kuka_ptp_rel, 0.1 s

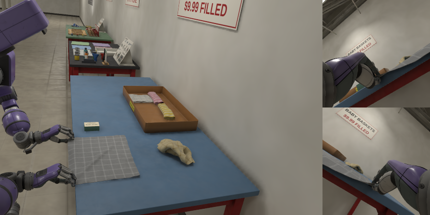R joints 45 53 -90 124 -76 -85 108, 386 -144 13, 82 0 -57, 57 0 82, 0, tips 16 41 123, 22 53 125, 4 49 124, -13 47 122. L joints 24 56 -66 117 -91 -76 121, 386 195 5, 88 0 -47, -47 0 -88, 1, tips 15 -40 122, 21 -54 124, 4 -56 125, -12 -51 121. Torso joints 395. Base. Camera 373 -1010 694, 34 86 -37, 94 -32 12

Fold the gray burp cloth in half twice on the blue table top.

L: PTP_REL {A1 -0.09, A2 0.20, A3 0.05, A4 0.41, A5 0.08, A6 -0.03, A7 -0.22}
L: GRIP(0.0)
L: SET_thumb({thumb_x 0.5, thumb_y -1.1, thumb_z -0.2})
